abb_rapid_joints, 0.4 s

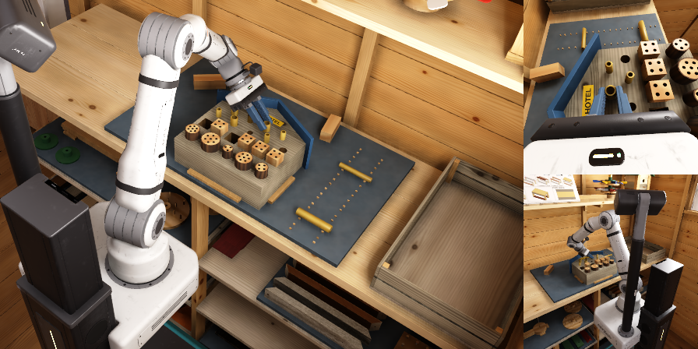R joints -16 21 109 -46 72 129, 528 -27 1001, 0 -71 -71, -100 -1 1, 19. Torso joints 441. Base. Camera -523 -658 2049, 60 36 -71, 58 -81 9
MoveAbsJ [-15.7,21.1,109.4,-46.0,71.5,128.8], vmax, fine, tool0;
g_MoveTo 19.3;
Set_torso [440.9];
Set_base [0.0,0.0,0.0];

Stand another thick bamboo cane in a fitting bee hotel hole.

MoveAbsJ [-15.7,21.1,109.5,-46.1,71.5,128.9], vmax, fine, tool0;
g_MoveTo 34.3;
Set_base [-0.2,0.0,0.0];
